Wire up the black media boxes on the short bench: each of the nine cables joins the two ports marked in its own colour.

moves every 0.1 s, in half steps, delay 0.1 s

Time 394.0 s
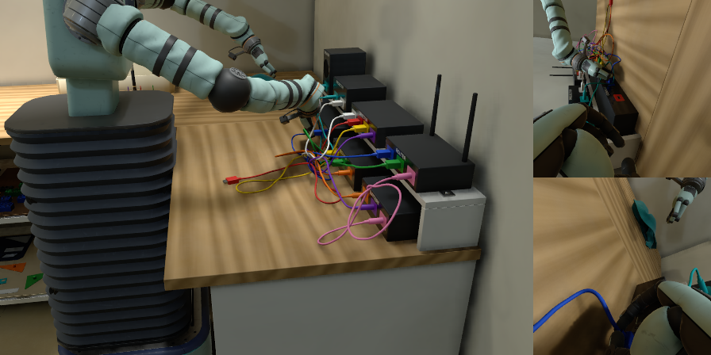C525 R529625589528595514486490599000t515529590i516542592m506536557e477568506 L504602672560579514478500598008t514475590i515446592m506463562e410536704

R504498500
R509498501t501512494i502488492m500500498
R514496500t501513493i503487491m500501498
R517496499t501514493
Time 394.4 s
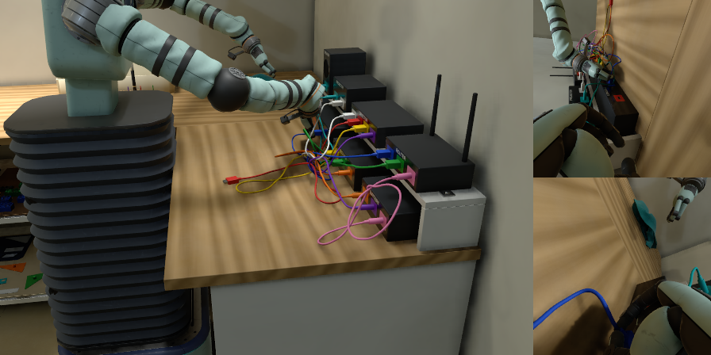C525 R529625589528595514486490598000t515529590i516541591m506536555e477568507 L503602672560579514478500598008t514475590i515446592m506463562e410536704

hold
R511496498m500501499
R506496499
R503496499
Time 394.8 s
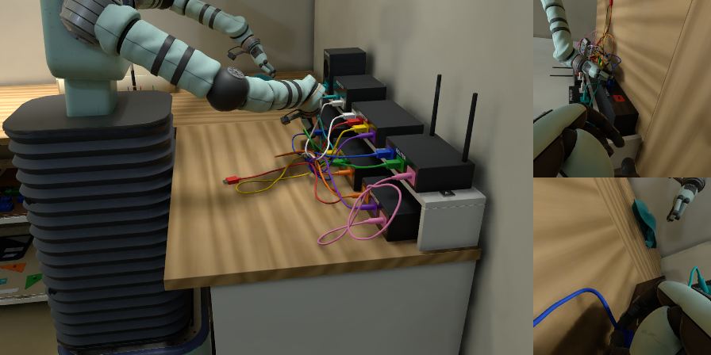C525 R529625589528595514486489598000t516529589i516541591m506538553e476568508 L503602672560579514478500598008t514475590i515446592m506463562e410537704

hold
R503494499
hold
hold
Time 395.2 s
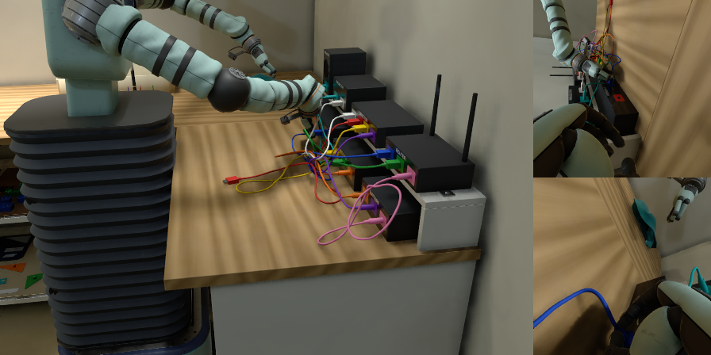C525 R529625589528595514486490599000t516529590i516541591m506538553e477568507 L504602672560579514478500598008t514475590i515446592m506463562e410536704

R507494500
R509494501
R512494500
R513494501
hold
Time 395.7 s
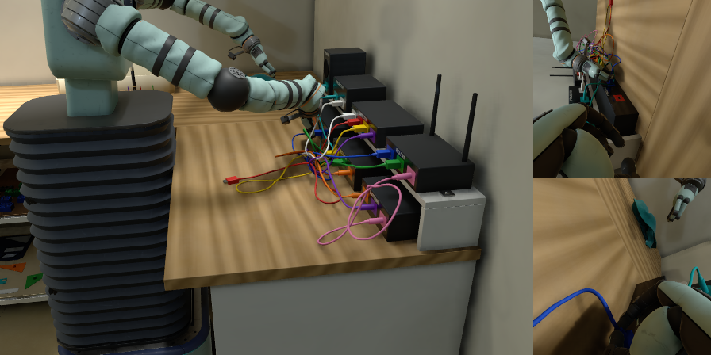C525 R529625590528595514486490598000t516529590i516541591m506538553e477568508 L504602672560579514478500598008t514475590i515446592m506463562e410536704

hold
R507494500
R503494499
hold
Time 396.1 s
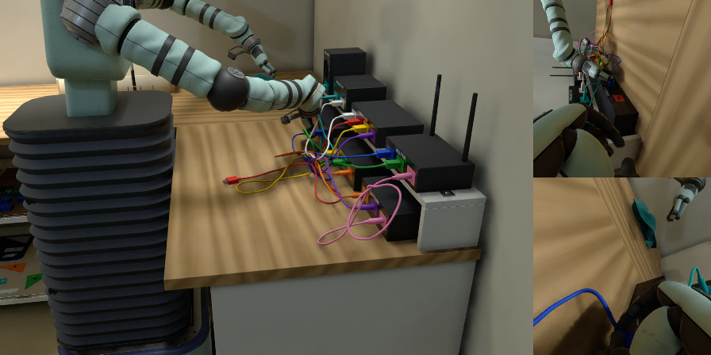C525 R529625590528595514486490599000t516529589i516541591m506538553e476568508 L504602672560579514478500598008t514475590i515446592m506463562e410537704

hold
hold
R498494499
R494494498500500500500t500510496i501494495m500500502
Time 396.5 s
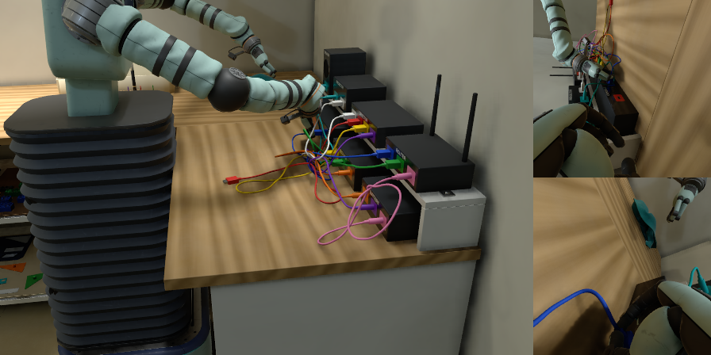C525 R529625590528595514486490599000t516529590i516541591m506538553e477568508 L504602672560579514478500598008t514475590i515446592m506463562e410536704

R493496496500502488500t500503499i500504499m500499506e500496481
R494496494502502478500t499497500i498511500m500499507e497500472
R496496495504500483500t499496501i498511501e496504483
Rt499495501i498509501m500500504
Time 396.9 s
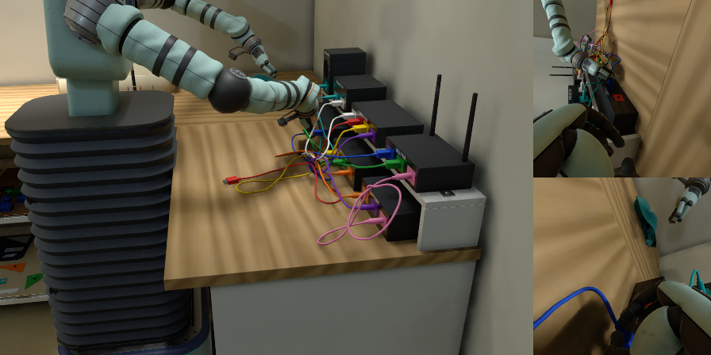C525 R529625589536592514487490599000t515529590i516546591m506537558e476568503 L504602672560579514478500598008t514475590i515446592m506463562e410536704

R499496497t500498501i499504501m500500502
Ri500501500m500500502
Ri500499500
hold
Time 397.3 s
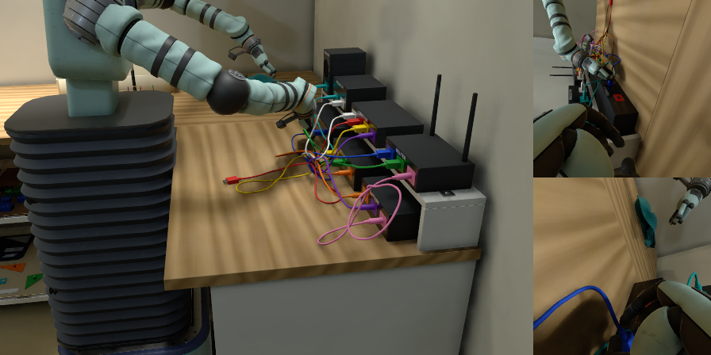C525 R529625589538591515486489598008t515525591i515554592m506537562e476568503 L504602672560579514478500598008t514475590i515446592m506463562e410536704

Rt500503500i500497500
R497496498t500504500i501495500
Ri501495500
R497496498i501495500
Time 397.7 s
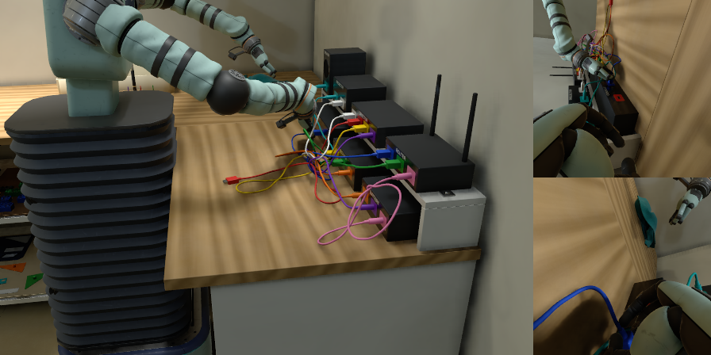C525 R529625589538591515486489598003t515528591i515550592m506537562e476568503 L504602672560579514478500598008t514475590i515446592m506463562e410536704

Rt500502500i500495500
Rt500503500i500495500
Rt500504499i501495499
Rt500502498i500497498
Rt501507496i502493496m500500498
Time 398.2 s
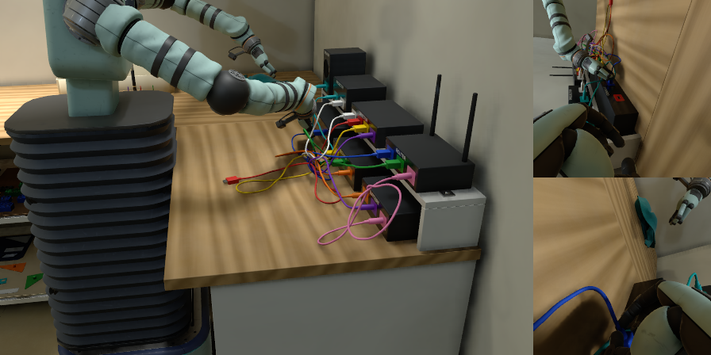C525 R529625589538591515486489598000t515530591i516545592m506537562e476568502 L504602672560579514478500598008t514475590i515446592m506463562e410536704

Rt501511494i502489493m500500497
Rt501513493i502488492
R501496498t501513493i501488492m500500497
R504494498
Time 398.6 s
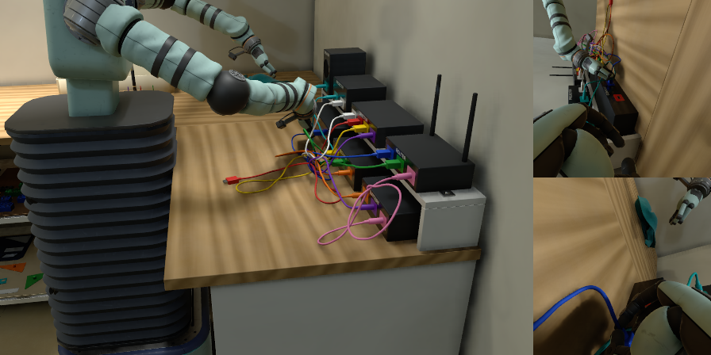C525 R529625589538591515486489598000t515531590i516544591m506537559e476568502 L504602672560579514478500598008t514475590i515446592m506463562e410536704

R507494497t501513492i502487491m500500497
R511494498
R514494497m500500497
R516492498t501513493i502488492
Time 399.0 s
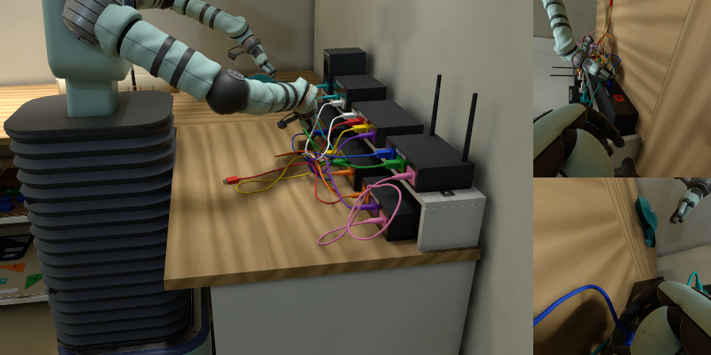C525 R529625589538591515486489598000t515532589i517543591m506537556e476568503 L504602672560579514478500598008t514475590i515446592m506463562e410536704

R514492497m500500498
R514492497
Rm500501498
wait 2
R520494499
